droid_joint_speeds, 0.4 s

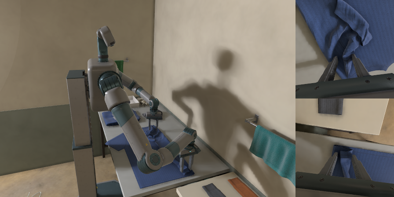R joints 20 41 -33 102 -135 96 -61, 512 -347 33, 1 0 -100, -100 -7 -1, 51. L joints 49 41 -85 111 53 -80 -30, 463 197 23, 0 0 -100, -98 19 0, 50. Torso joints 849. Base. Camera -20 -1238 900, 27 89 -36, 96 -28 2

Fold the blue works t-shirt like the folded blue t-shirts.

[0.00, 0.00, 0.00, 0.00, 0.00, 0.00, 0.00, 0.67, 0.00, 0.00, 0.00, 0.00, 0.01, 0.00, 0.00, 0.68, 0.000, 0.000, 0.000, 0.000]
